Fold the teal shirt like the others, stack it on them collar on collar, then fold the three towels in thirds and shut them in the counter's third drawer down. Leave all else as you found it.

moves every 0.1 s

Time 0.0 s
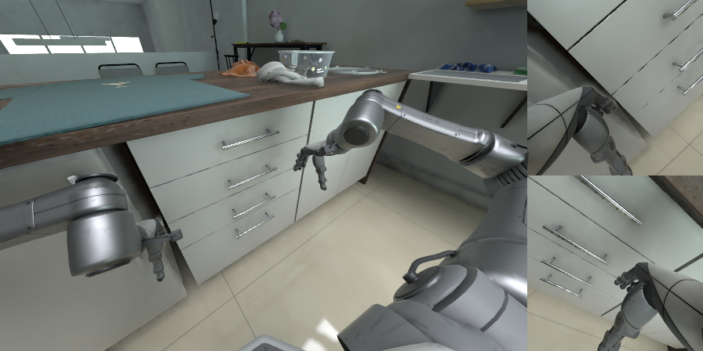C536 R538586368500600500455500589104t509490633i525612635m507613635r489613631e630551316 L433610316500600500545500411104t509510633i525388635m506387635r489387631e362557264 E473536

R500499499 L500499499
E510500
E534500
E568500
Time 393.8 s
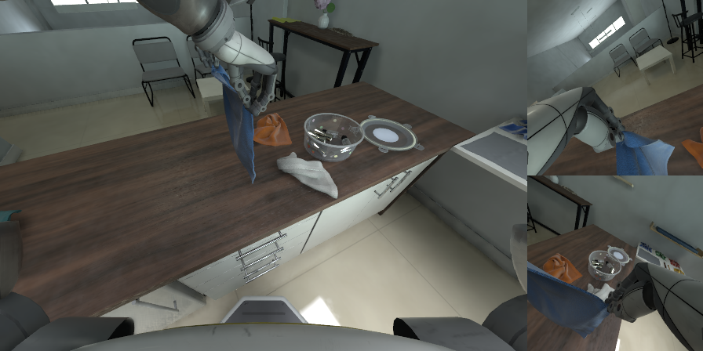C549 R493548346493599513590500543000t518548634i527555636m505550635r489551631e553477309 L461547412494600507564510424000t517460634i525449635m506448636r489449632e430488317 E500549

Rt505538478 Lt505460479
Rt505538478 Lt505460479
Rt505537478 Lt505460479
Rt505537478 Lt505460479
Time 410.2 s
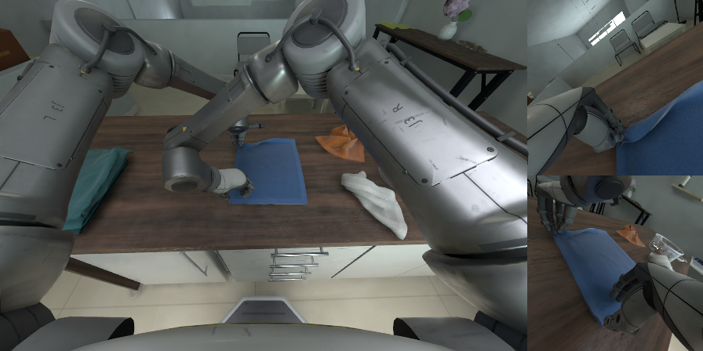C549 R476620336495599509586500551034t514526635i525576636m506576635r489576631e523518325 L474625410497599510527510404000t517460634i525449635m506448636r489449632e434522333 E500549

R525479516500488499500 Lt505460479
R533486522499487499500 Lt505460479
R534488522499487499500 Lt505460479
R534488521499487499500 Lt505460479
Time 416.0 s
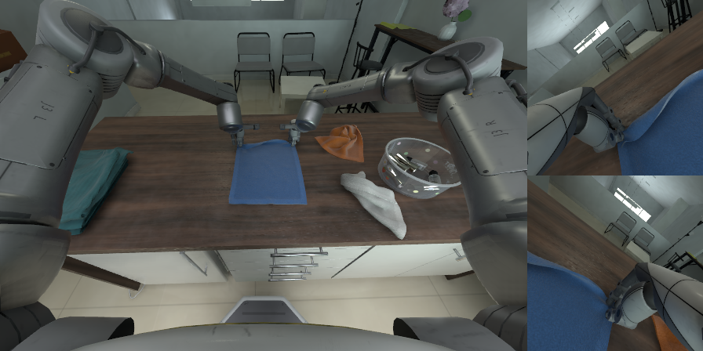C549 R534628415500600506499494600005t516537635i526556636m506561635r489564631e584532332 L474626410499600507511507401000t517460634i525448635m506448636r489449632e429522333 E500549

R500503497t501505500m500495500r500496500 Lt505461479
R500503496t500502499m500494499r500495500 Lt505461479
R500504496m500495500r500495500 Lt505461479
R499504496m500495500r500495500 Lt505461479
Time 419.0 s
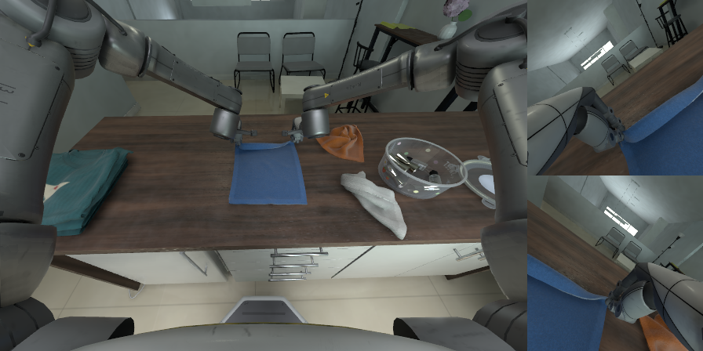C549 R534617403499597523500477597000t519551632i525557636m506547631r489555631e590520327 L473617402499597523505523403000t517460634i525449635m506448636r489449632e426512329 E500549

R499492486504500500500t503515491i496486493m500501500 L500492487504502500500t505461479e498495497
R499492487504501500500t501506496i497490496m500503502 L499493487504502500500t505461479e497496498
R500494491t499496500i496499500m501505503 L499495491503501500500t505461479
R500498496501500499500t498491502i497501501m501506503 Lt505461479
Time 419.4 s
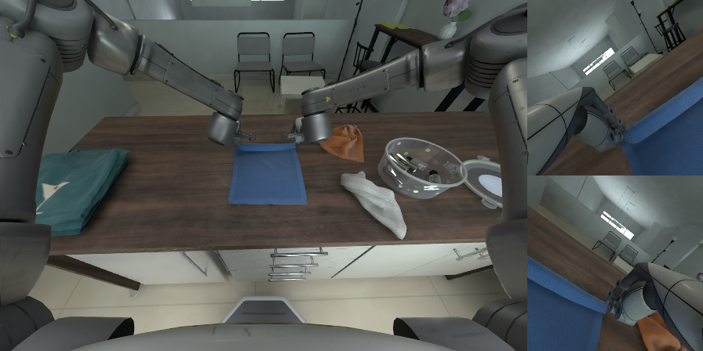C549 R534614399499596528501472596000t519551630i528556636m506548632r489556631e593518326 L473615399499596528503528404000t517460634i525449635m506448636r489449632e425509328 E500549

Lt505461479
Lt505461479
R500499499 L500499499t505461479
Rt499495501m500506503 Lt505461479
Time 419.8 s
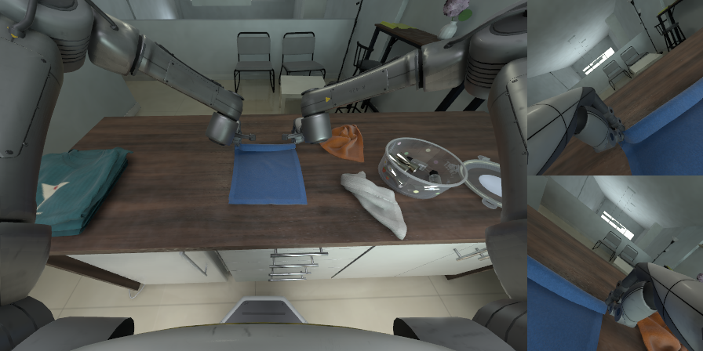C549 R534615399500596528500472596000t518548631i527557636m506548632r489556631e593518325 L473615398499596528503528404000t517460634i525449635m506448636r489449632e425509328 E500549

R500498498 L500497498t505461479
R500498498t499495501 Lt505461479
Lt505461479
Lt505461479
Rt501505498i499495498m500499499 Lt505461479
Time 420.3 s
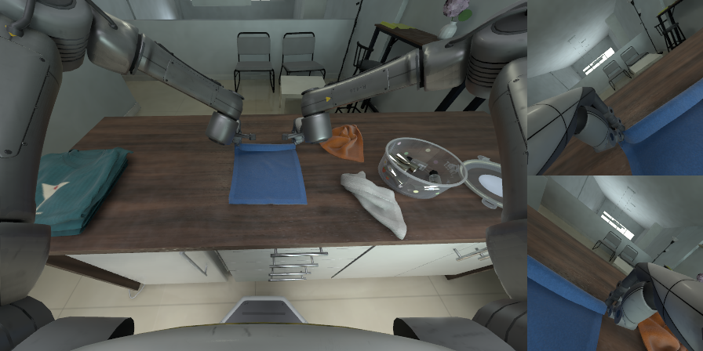C549 R534614399500596528500472596000t518543631i526556636m506554635r489556631e593518325 L473615398499596528503528404000t517460634i525449635m506448636r489449632e425509328 E500549

Rt499493502i500501500m500501501 Lt505461479
R500500500499500500500t498491502i501510501m500510501r500509500 Lt505461479
R500500502498500500500t498488502i501513501m500514501r500512500 Lt505461479
R499500504497500500500t498490501i500517501m500514500r500512500 Lt505461479
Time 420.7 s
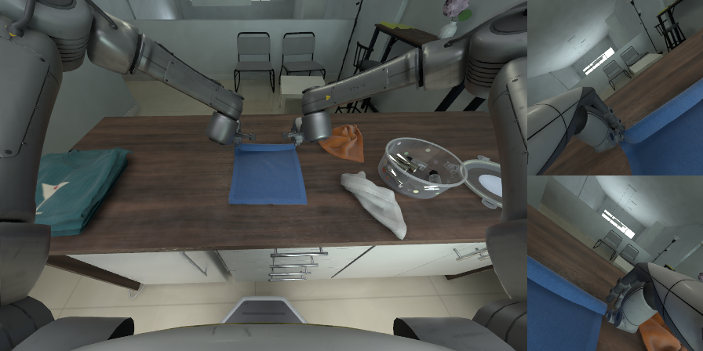C549 R534615400500597526500474597014t516534633i527565636m506564635r489565631e592518326 L473615398499596528503528404000t517460634i525449635m506448636r489449632e425509328 E500549

R499500505497500500500t498490500i499512499m500512500r500511500 Lt505461479
R499500505497500500500t498490500i499511499m500511500r500512500 Lt505461479
R499500505497500500500t498490500i499510499m500511500r500512500 Lt505461479
R499500505497499500500m500508500r500509500 Lt505461479
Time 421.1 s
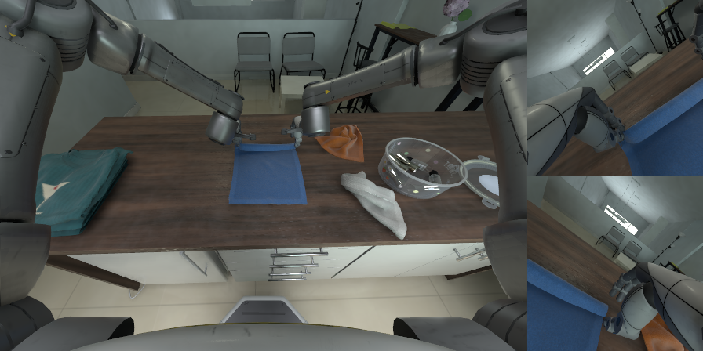C549 R534615402500598521500479598041t514522633i526580636m506579635r489580631e591518326 L473615398499596528503528404000t517460634i525449635m506448636r489449632e425509328 E500549

R500500505497499500500t499496501 Lt505461479
R500500505497500500500t500499501 Lt505461479
R500501505497500500500e491500503 Lt505461479
R499501505497500500500e491503504 Lt505461479
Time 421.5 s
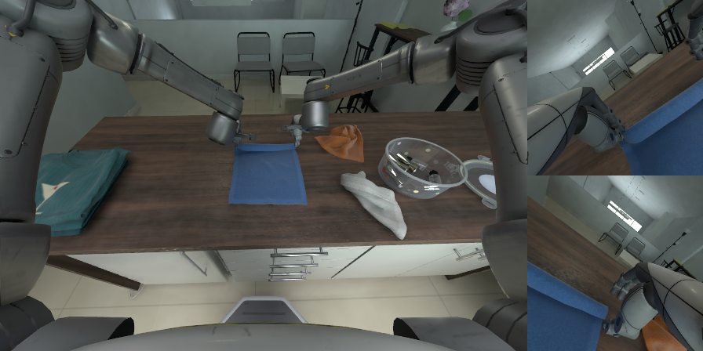C549 R534616405500599517499483599046t513520634i525582636m506581635r489582631e588517327 L473615398499596528503528404000t517460634i525449635m506448636r489449632e425509328 E500549

R499500505497500500500e494504503 Lt505461479
R500500504497500500500 Lt505461479
R500500505497500500500 Lt505461479
R499500504 Lt505461479
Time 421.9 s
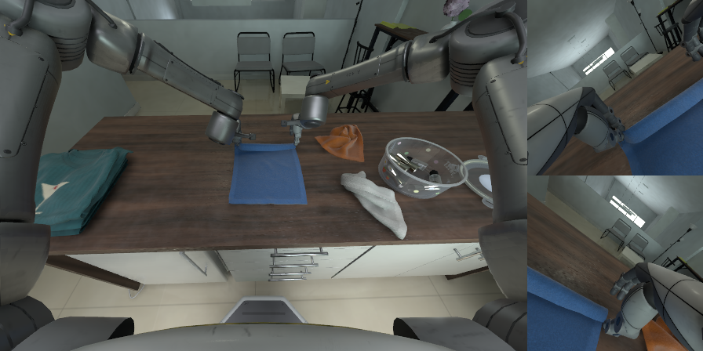C549 R534616407500599512499488599046t514520634i525582636m506581635r489583631e587518328 L473614398499596528503528404000t517460634i525449635m506448636r489449632e425508328 E500549

Lt505461479
Lt505461479
Lt505461479
Lt505461479
R500503499499500500500 Lt505461479
R500510500 Lt505461479
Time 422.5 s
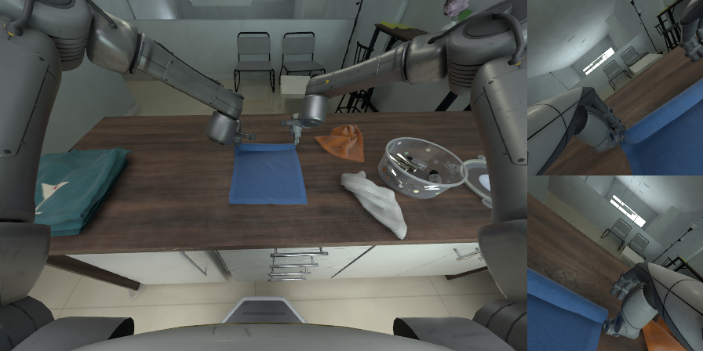C549 R533617407500599511499489599046t514520634i525582636m506581635r489583631e586519328 L473614398499596528503528404000t517460634i525449635m506448636r489449632e425508328 E500549

R500515501499500500500 Lt505461479
R500516501498500500500 Lt505461479
R500516501 Lt505461479
R499516501499500500500 Lt505461479
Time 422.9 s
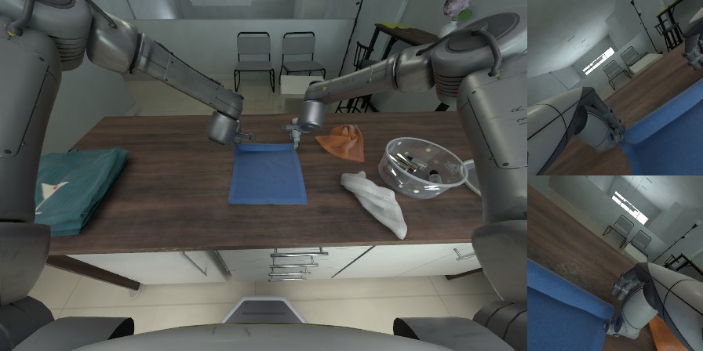C549 R533624408500600509499491600046t514520634i525582636m506581635r489583631e585524330 L473614398499596528503528404000t517460634i525449635m506448636r489449632e425508328 E500549

R500512500499500500500 Lt505461479
R500505500 Lt505461479
Lt505461479
Lt505461479
